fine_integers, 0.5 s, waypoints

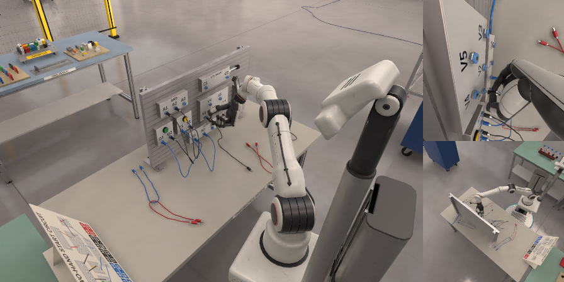R 659 -460 181, 68 66 -30, -12 -30 -94, 0, tips 25 52 154, 26 79 157, 9 64 89, -14 61 79, -31 60 72. Base. Camera -31 654 1093, 40 -67 -63, -85 -52 1
65936,-45976,18144,-18213,6339,-6341,0,2488,5173,15420,2637,7867,15696,904,6394,8874,-1428,6111,7905,-3137,5956,7214,0,0,0

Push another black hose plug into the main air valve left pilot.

65986,-45969,18149,-18216,6337,-6336,11,2684,6129,14968,2756,6987,15280,904,6365,8926,-1464,6120,7879,-3080,5949,7226,12,-4,1
